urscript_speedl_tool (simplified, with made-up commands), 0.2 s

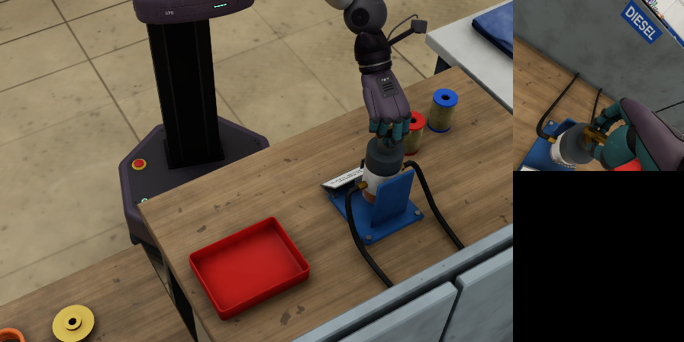R 230 1003 920, -2 100 1, 38 1 -92, 13, tips 15 30 124, 24 59 126, 6 56 125, -10 42 56, -22 41 51. Camera 1238, -2 77 64, 100 2 0

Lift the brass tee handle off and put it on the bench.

speedl(in_tool([0.004, 0.001, 0.001, -0.02, 0.00, -1.65]), a=5)
rq_move(255)
set_thumb([0.000, 0.000, 0.000])
set_index([0.000, 0.000, 0.000])
set_middle([0.000, 0.000, 0.000])
set_ring([0.000, 0.000, 0.000])
set_little([0.000, 0.000, 0.000])
